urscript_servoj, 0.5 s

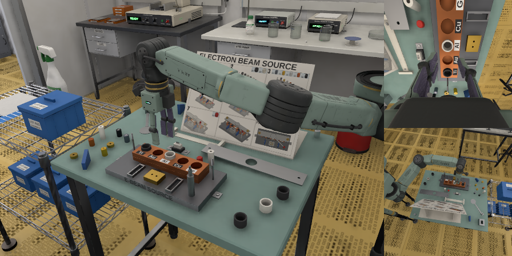R joints -67 109 85 73 73 99 -8, 746 281 122, 1 1 -100, 0 100 1, 46. Torso joints 618. Base. Camera 211 909 595, 49 -72 -49, -84 -54 -5
servoj([-1.1730, 1.9067, 1.4913, 1.2824, 1.2747, 1.7302, -0.1440])
rq_move(157)
set_torso([0.618])
set_base([0.000, 0.000, 0.0000])

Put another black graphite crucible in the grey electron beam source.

servoj([-1.5439, 1.9050, 1.3569, 1.6760, 1.2100, 1.7348, -0.1959])
